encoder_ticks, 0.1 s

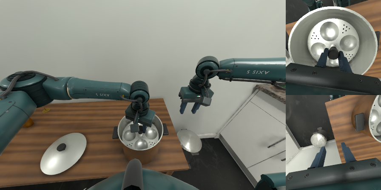R joints 120 55 -118 117 -76 80 -121, 402 -236 222, 1 1 -100, 4 100 1, 46. L joints 93 14 -97 106 -89 84 -115, 366 -14 158, 0 0 -100, 45 89 0, 30. Torso joints 411. Base. Camera 115 -6 552, 79 -6 -62, -7 -100 0
3414,2679,710,3379,1181,2960,667,46,3105,2207,948,3254,1035,2999,738,30,411,0,0,2048

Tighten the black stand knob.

3415,2679,710,3379,1182,2961,666,46,3106,2206,947,3249,1042,2999,409,0,411,0,0,2048
